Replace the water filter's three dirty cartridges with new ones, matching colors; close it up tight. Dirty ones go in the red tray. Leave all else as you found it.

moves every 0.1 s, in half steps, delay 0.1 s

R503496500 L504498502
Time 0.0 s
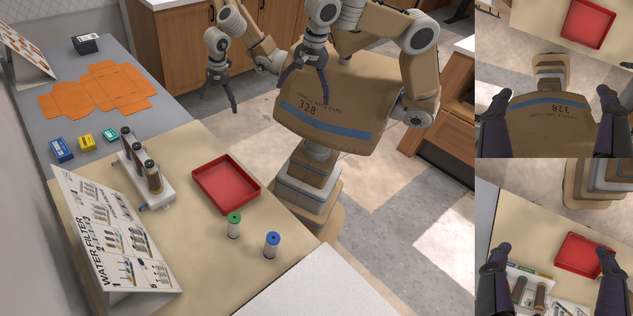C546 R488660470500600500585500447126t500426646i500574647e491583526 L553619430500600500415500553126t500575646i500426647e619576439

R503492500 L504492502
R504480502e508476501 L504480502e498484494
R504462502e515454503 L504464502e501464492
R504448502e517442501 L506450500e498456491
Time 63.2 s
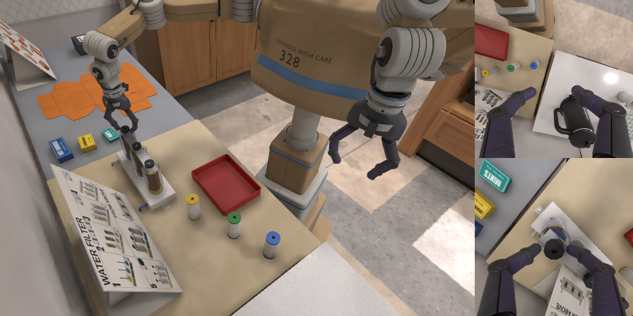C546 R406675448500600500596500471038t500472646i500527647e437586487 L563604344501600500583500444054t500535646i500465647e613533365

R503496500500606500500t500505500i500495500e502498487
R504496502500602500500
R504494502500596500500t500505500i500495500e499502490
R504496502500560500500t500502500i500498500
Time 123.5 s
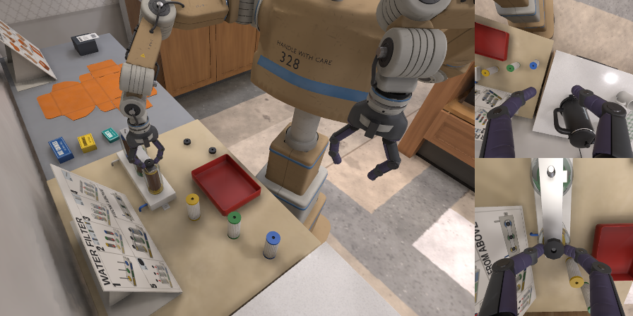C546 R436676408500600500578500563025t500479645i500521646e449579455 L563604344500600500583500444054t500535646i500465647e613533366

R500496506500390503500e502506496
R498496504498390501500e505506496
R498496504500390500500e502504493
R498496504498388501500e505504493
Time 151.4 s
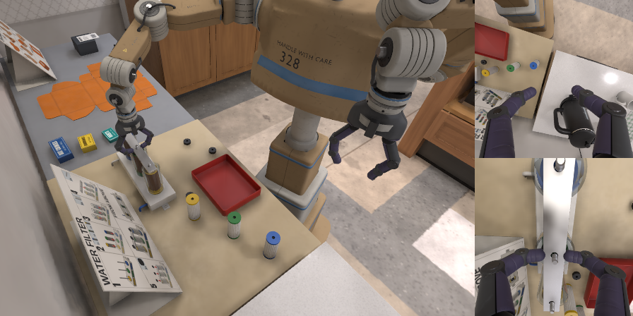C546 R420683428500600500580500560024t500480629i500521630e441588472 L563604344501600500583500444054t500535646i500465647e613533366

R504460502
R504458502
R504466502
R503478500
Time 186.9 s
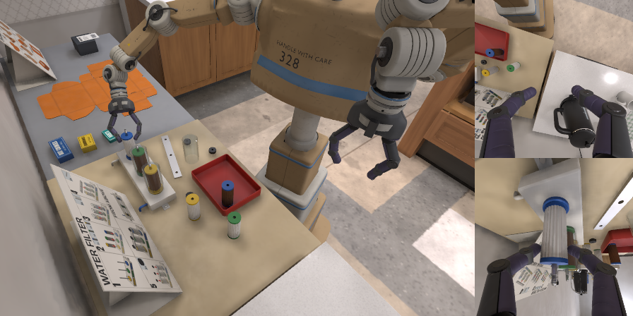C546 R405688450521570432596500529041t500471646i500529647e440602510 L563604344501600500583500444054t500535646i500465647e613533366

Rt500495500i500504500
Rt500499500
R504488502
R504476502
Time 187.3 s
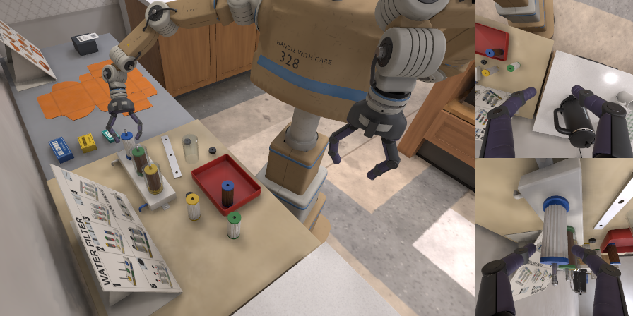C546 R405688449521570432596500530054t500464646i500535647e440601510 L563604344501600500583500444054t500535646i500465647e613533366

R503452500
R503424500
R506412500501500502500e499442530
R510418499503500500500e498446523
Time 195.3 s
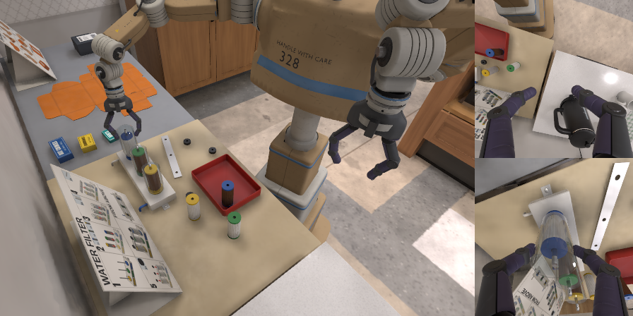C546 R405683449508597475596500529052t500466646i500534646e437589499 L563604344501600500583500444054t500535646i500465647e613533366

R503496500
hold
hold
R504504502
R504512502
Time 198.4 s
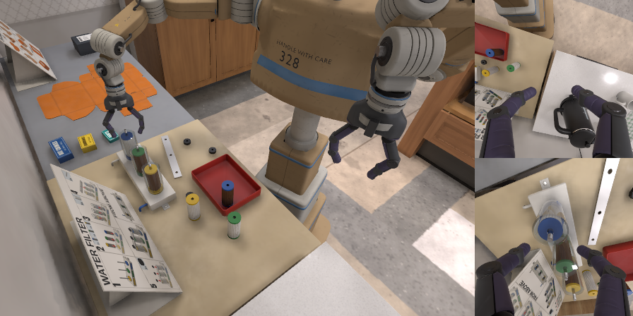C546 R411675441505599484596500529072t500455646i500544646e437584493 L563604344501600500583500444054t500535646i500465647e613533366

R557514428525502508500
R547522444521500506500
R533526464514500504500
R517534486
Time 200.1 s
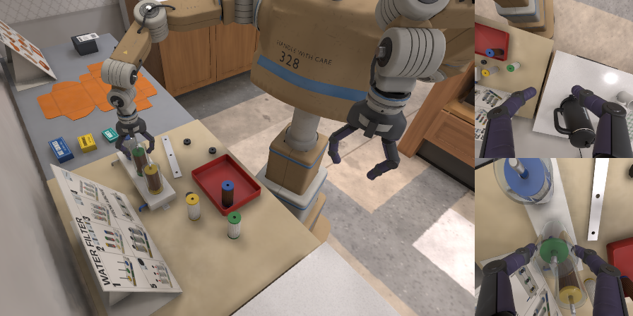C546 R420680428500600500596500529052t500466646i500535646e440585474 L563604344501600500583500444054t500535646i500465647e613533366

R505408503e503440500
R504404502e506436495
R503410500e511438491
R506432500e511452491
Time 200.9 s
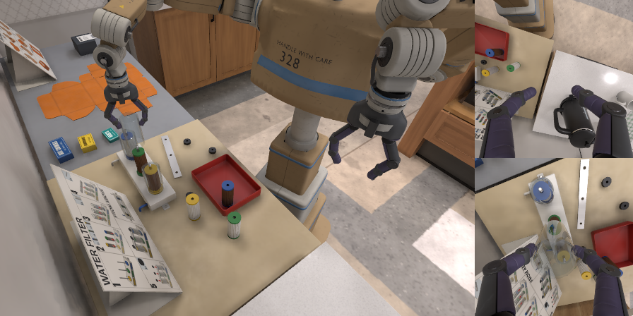C546 R421652428500600500596500529052t500466646i500534646e442567476 L563604344501600500583500444054t500535646i500465647e613533366

hold
R507482505
R512470508
R528480518e500480516
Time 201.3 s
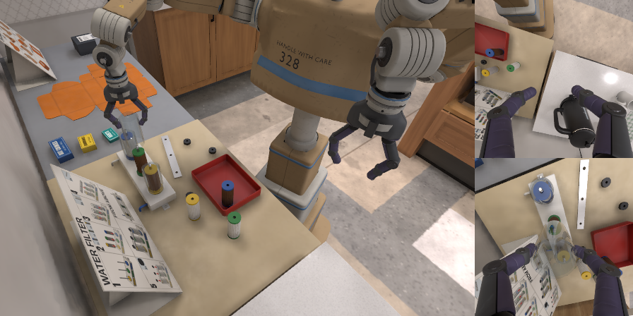C546 R421651428500600500596500529052t500466646i500534646e442566476 L563604344501600500583500444054t500535646i500465647e613533366

R549502530e495488528
R567526543
R579544551
R586552556
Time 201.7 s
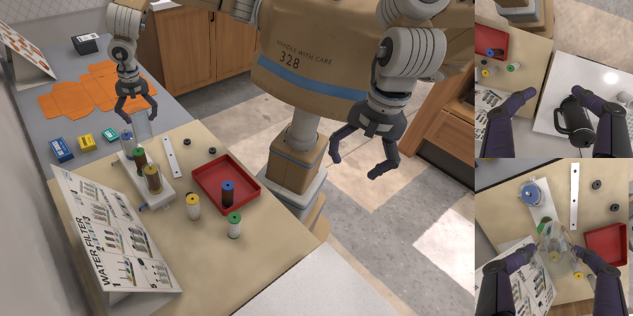C546 R430652434499600500596501529052t500466646i500534646e440564484 L563604344501600500583500444054t500535646i500465647e613533366

R585550554
R585550554
R585554554
R578564549
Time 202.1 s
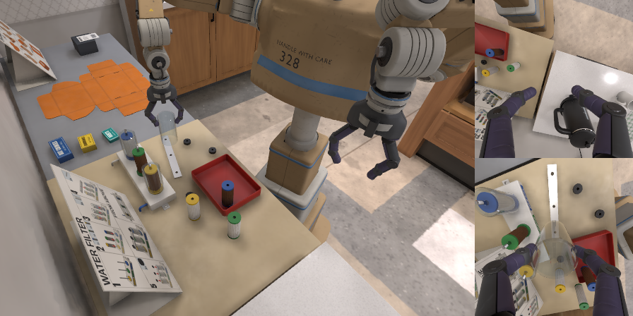C546 R450665447499600500596501529052t500466646i500535646e437573493 L563604344501600500583500444054t500535646i500465647e613533366

R566576544
R540588526
R520596512
R507582505
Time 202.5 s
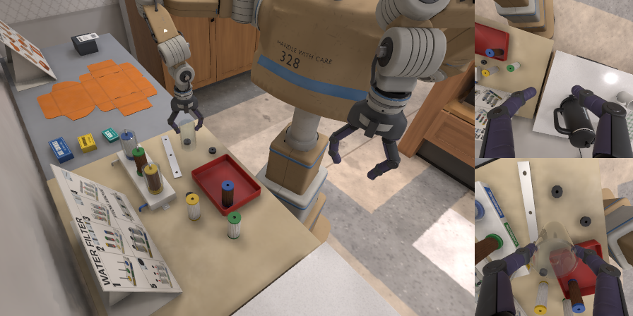C546 R462684454500600500596500529052t500466646i500535646e437585490 L563604344501600500583500444054t500535646i500465647e613533366

R503564503
R501538502
R501522502t500517496i500474493
Rt500506499i500491499
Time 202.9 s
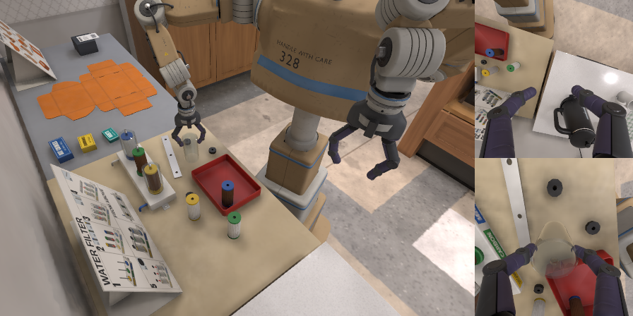C546 R462696454500600500596500529052t500466646i500535646e438591488 L563604344501600500583500444054t500535646i500465647e613533366

R503498500t500499500i500501500
Rt500497500i500503500
Rt500496500i500505500
R503498500500498500500t500491500i500509500
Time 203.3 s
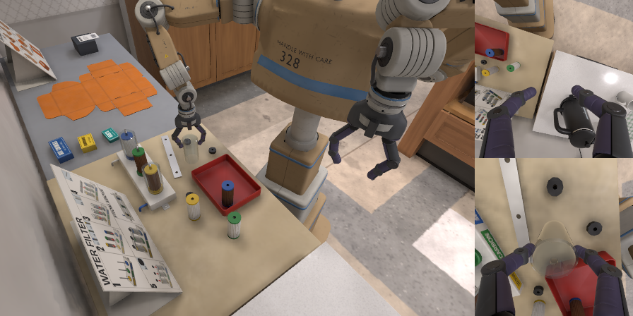C546 R462697454500600500596500529057t500463646i500537646e438592488 L563604344501600500583500444054t500535646i500465647e613533366

Ri500507500
Rt500495500i500504500
R501494502
R501482502
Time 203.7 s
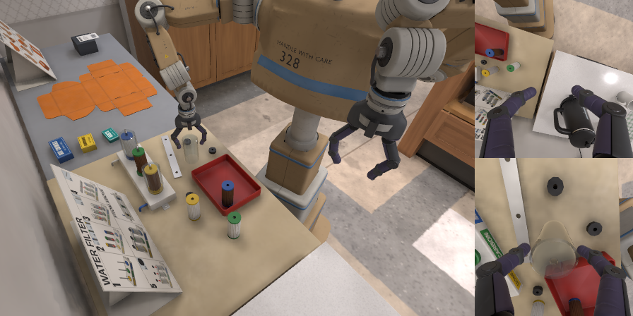C546 R462698454500600500595500530072t500455646i500544646e438592488 L563604344501600500583500444054t500535646i500465647e613533366

R501462502
R497434497500502500500
R489414491500506500500
R465414477502514499500
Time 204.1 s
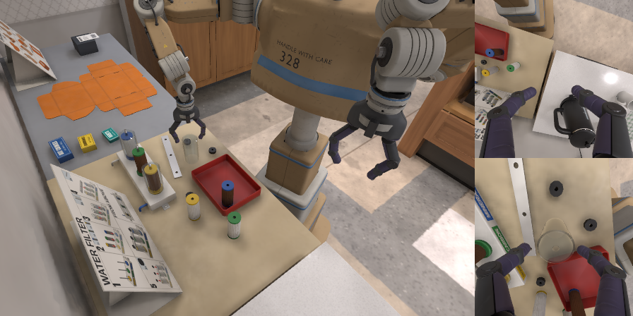C546 R460685453500600499596500528072t500455646i500544646e437585492 L563604344501600500583500444054t500535646i500465647e613533366

R438430461503524500500t500505500i500495500
R422454448501530502500
R414472442500534500500t500505500i500495500e504480468
R412480439500534500500t500505500i500495500
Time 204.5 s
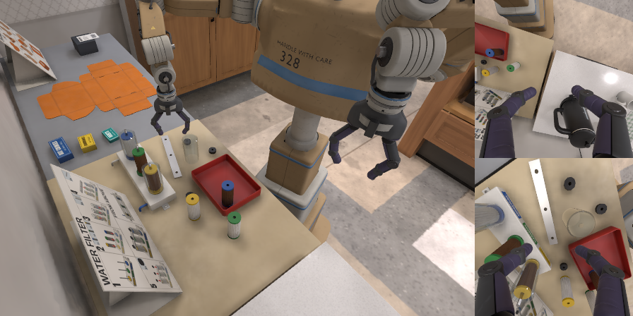C546 R446675445500600500600500510064t500459646i500540646e437580492 L563604344501600500583500444054t500535646i500465647e613533366

R411482441501534502500t500502500i500497500
R417484445500532503500t500509499i500486498
R423490449500530503500t500504500i500494500
R448518466500520503500t500513498i500482497
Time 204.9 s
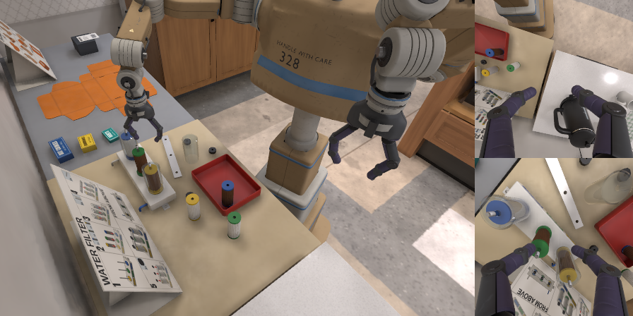C546 R425672431501600500598499482046t500467645i500530646e439578477 L563604344501600500583500444054t500535646i500465647e613533366

R473546481500510503500t500497501i500505501
R489558493
R500556500t500503501i500498501
R504544502t500509500i500496500
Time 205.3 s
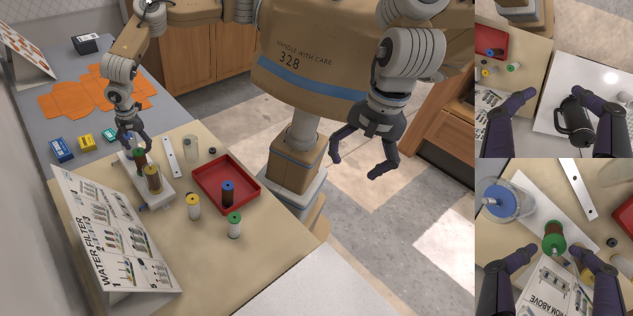C546 R420682428501600501597499478049t500466646i500532646e441584471 L563604344501600500583500444054t500535646i500465647e613533366

R505530503498502501500t500502500i500499500
R504514502t500505498i500491498
R504502502t500513496i500478493
Rt500522492i500467487
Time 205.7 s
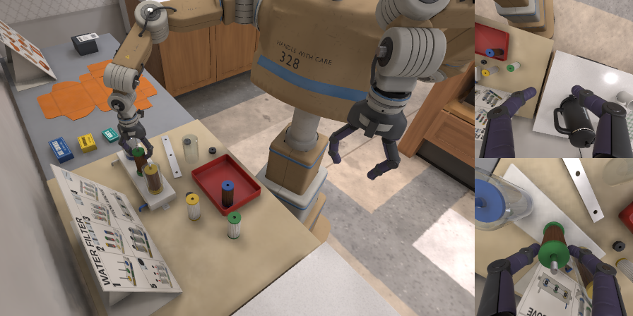C546 R421688428500600500597500477036t500473645i500526646e442589470 L563604344501600500583500444054t500535646i500465647e613533366

Ri500470488
R503494503t500522492i500470488
R503484503
R503468500
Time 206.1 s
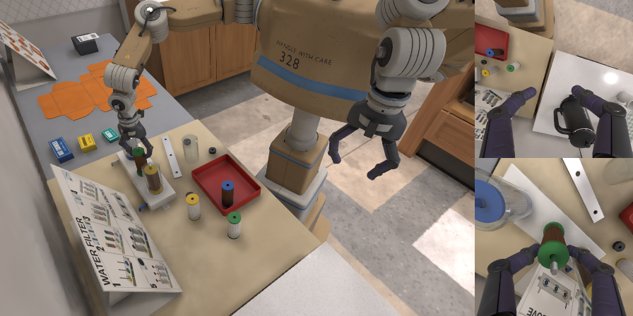C546 R421687428500600500597500477034t500474645i500525646e441588471 L563604344501600500583500444054t500535646i500465647e613533366

R503446500
R504424502
R504412502e501450504
R504410502e501448504
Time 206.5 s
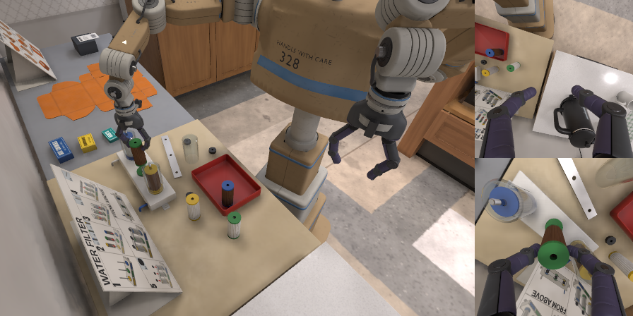C546 R421672428500600499597500477034t500474645i500525646e440579474 L563604344501600500583500444054t500535646i500465647e613533366

R504412502e506450498
R504416502
R504434502
R504456502
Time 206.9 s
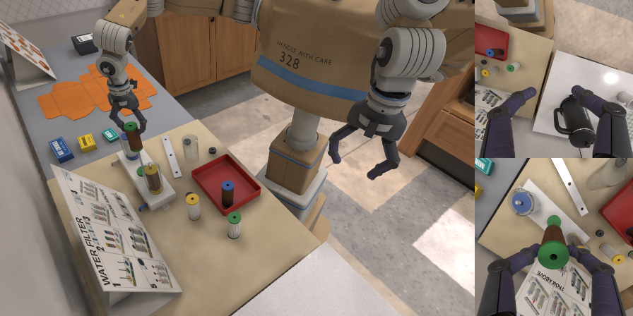C546 R421656428500600500597500477034t500474645i500525646e441570476 L563604344501600500583500444054t500535646i500465647e613533366

R503476500
hold
hold
hold
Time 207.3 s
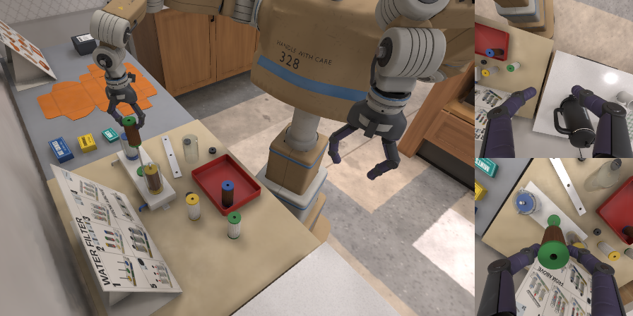C546 R420653428500600500597500477034t500474645i500525646e441568476 L563604344501600500583500444054t500535646i500465647e613533366

hold
hold
R505498503
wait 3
R510486502e505488493
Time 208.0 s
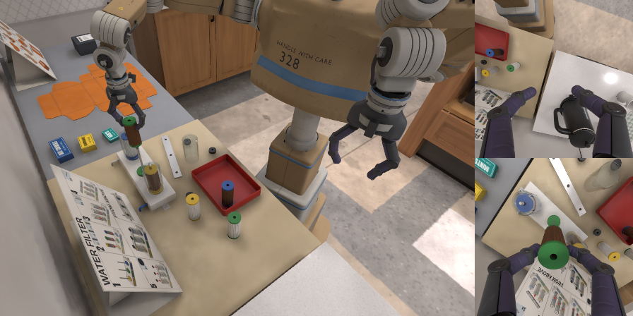C546 R421653428500600500597500477034t500474645i500525646e441569476 L563604344501600500583500444054t500535646i500465647e613533366

R518480503e506478498
R541494505e501486507
R565514508e496502511
R586528512e495512510
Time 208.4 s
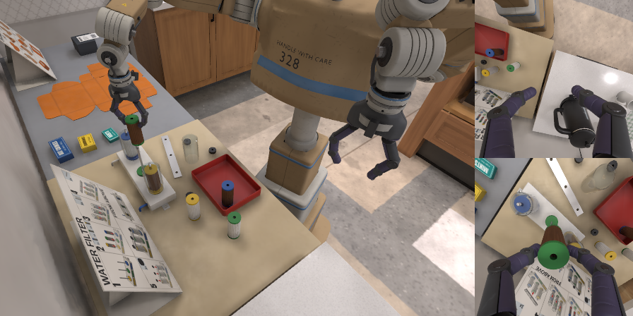C546 R426653429500600500597500477034t500474645i500525646e441566479 L563604344501600500583500444054t500535646i500465647e613533366

R598534514
R604536512
R601536509
R603538505
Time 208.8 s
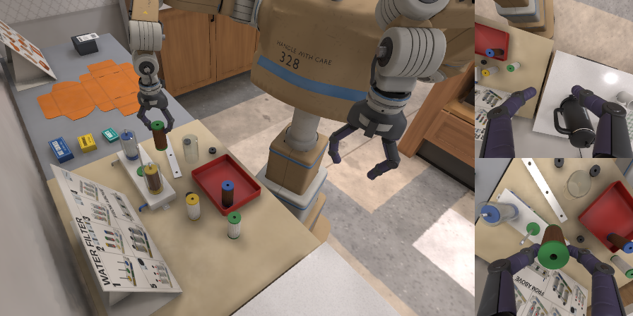C546 R447661431499600500597501477034t500474645i500525646e440570478 L563604344501600500583500444054t500535646i500465647e613533366

R601538501
R601540496
R603540489e528524427
R603540486
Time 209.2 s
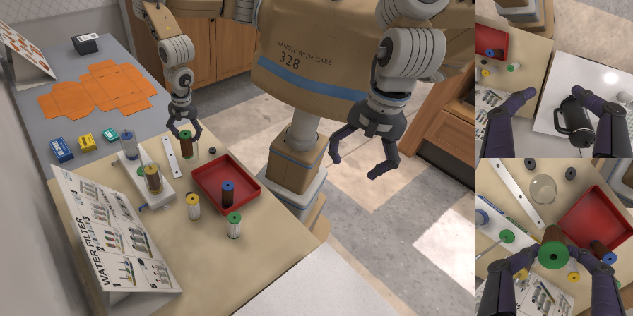C546 R469670430500600500597500477034t500474645i500525646e444576466 L563604344501600500583500444054t500535646i500465647e613533366

R601542483
R597542478
R592540472
R591542468
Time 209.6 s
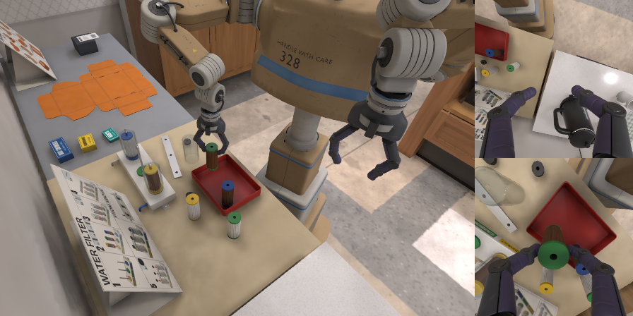C546 R488679425500600500597500477034t500474645i500525646e451582452 L563604344501600500583500444054t500535646i500465647e613533366

R590544464
R587542461
R578538463
R555532475
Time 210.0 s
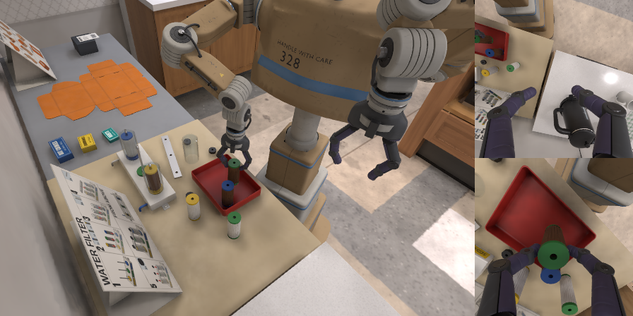C546 R509690416500600501597500477034t500474645i500525646e471594436 L563604344501600500583500444054t500535646i500465647e613533366

R531528487
R512522495
R501516502t500516495i500476492
R498506504t500506499i500492498
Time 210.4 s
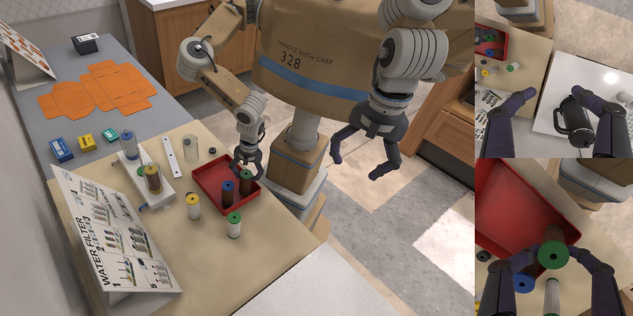C546 R515697412500600500597500477034t500474645i500525646e476599434 L563604344500600500583500444054t500535646i500465647e613533366

R498500504500498500500t500499500i500501500
R500498503t500497500i500503500
Rt500495500i500504500
Rt500492500i500508500
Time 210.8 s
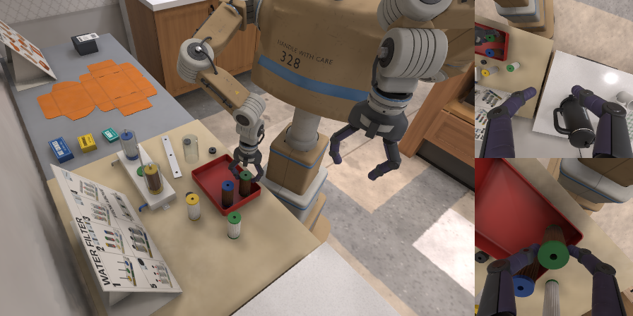C546 R515697412500600501597500478040t500471646i500527646e476599434 L563604344500600500583500444054t500535646i500465647e613533366

Rt500494500
hold
hold
R498498504
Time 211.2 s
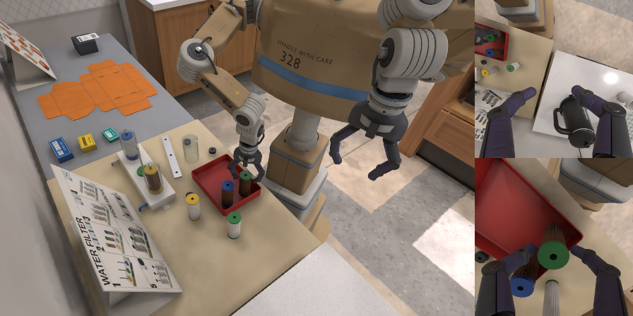C546 R515697412500600500597500478053t500464646i500534646e476599434 L563604344500600500583500444054t500535646i500465647e613533366

R495498504
Ri500500501
hold
hold
R501484502
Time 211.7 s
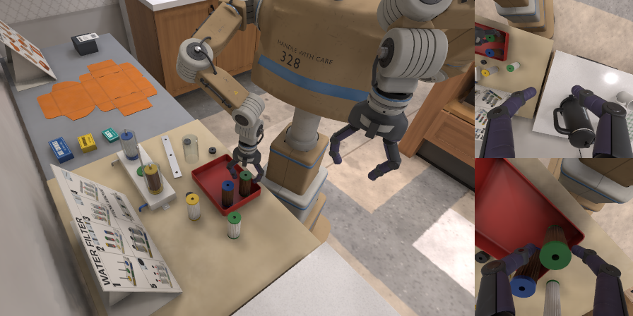C546 R514698413500600500597500478054t500464646i500535647e475599434 L563604344500600500583500444054t500535646i500465647e613533366

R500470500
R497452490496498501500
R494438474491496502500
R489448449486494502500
